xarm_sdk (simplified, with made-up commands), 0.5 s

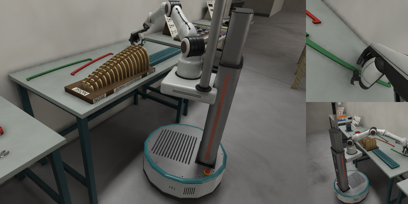R 659 -521 818, 0 -1 -100, 100 -3 0, 14, tips 24 42 155, 25 91 157, 9 62 106, -14 57 94, -30 55 85. Base. Camera -139 1241 1381, 28 -81 -51, -93 -36 6
arm.set_servo_cartesian([658.7, -520.9, 818.4, -179.8, 0.4, 88.5])
arm.set_gripper_position(85)
arm.move_thumb(24.2, 41.6, 154.6)
arm.move_index(24.6, 91.4, 156.5)
arm.move_middle(9.1, 61.7, 105.7)
arm.move_ring(-14.0, 57.3, 93.9)
arm.move_little(-30.5, 55.3, 85.1)
base.move(0.0, 0.0, 0.0)

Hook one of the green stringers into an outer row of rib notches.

arm.set_servo_cartesian([657.3, -519.2, 806.8, -179.8, 0.4, 88.5])
arm.set_gripper_position(87)
arm.move_thumb(24.2, 41.5, 154.6)
arm.move_index(24.5, 91.6, 156.6)
arm.move_middle(9.0, 62.3, 105.3)
arm.move_ring(-14.0, 57.8, 93.6)
arm.move_little(-29.9, 55.3, 85.5)
base.move(-0.3, -0.1, 0.0)
